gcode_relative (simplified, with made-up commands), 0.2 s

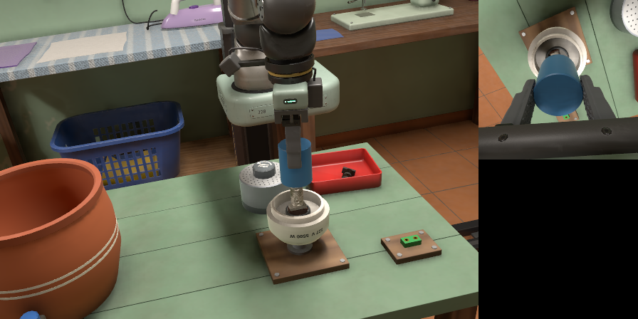R 679 -86 201, -1 0 -100, -95 30 1, 49. Camera 1325 -263 551, -87 12 -47, 19 98 -10

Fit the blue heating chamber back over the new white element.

G91 G1 X0.5 Y-1.9 Z-35.3 A0.0 B0.0 C0.0 S31.6
